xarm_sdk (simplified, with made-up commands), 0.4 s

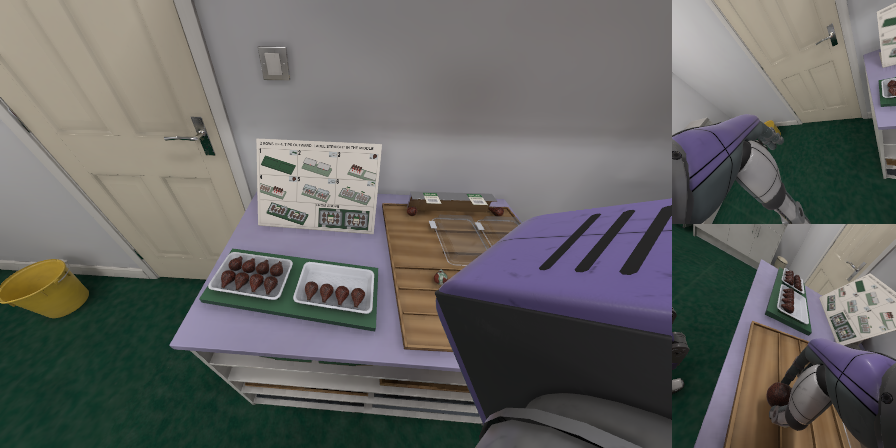R 133 -479 864, -7 -4 -100, 87 48 -8, 17, tips 15 25 124, 15 71 125, 7 43 67, -10 40 59. L 349 471 1181, 0 0 -100, -100 0 0, 96, tips 15 12 123, 21 -106 124, 4 -106 125, -13 -107 122. Base. Head -34 42. Camera 139 -47 1359, 61 -42 -67, -56 -83 0
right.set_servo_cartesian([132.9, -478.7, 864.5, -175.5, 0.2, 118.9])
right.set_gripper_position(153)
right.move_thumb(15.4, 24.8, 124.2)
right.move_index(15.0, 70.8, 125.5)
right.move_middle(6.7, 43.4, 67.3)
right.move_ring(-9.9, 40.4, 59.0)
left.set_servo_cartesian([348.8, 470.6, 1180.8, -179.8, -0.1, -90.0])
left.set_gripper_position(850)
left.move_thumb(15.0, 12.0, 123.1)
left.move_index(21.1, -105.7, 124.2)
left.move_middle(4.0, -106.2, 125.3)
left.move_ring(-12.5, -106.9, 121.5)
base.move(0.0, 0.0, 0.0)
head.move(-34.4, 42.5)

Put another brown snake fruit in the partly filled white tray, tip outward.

right.set_servo_cartesian([216.3, -451.8, 883.7, -175.8, -0.1, 113.8])
right.set_gripper_position(23)
right.move_thumb(15.6, 36.0, 121.6)
right.move_index(16.3, 59.2, 123.2)
right.move_middle(6.7, 44.4, 62.9)
right.move_ring(-9.9, 42.1, 55.7)
left.set_servo_cartesian([349.3, 470.6, 1180.5, -179.8, -0.1, -90.0])
head.move(-34.3, 42.5)
